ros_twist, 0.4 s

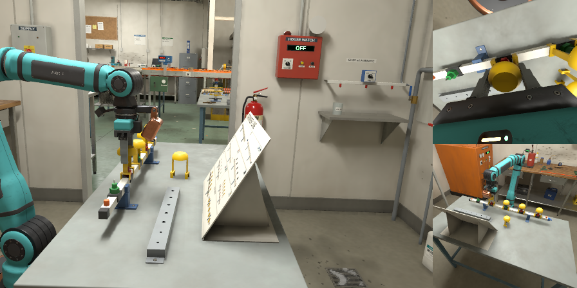R 428 -6 134, 0 1 -100, -18 98 1, 58. Camera 865 -1007 446, -16 96 -24, 98 17 4

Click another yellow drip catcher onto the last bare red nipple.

twist: {linear: {x: 0.000, y: 0.000, z: -0.008}, angular: {x: 0.00, y: 0.00, z: 0.00}}
gripper: {position: 0.048}
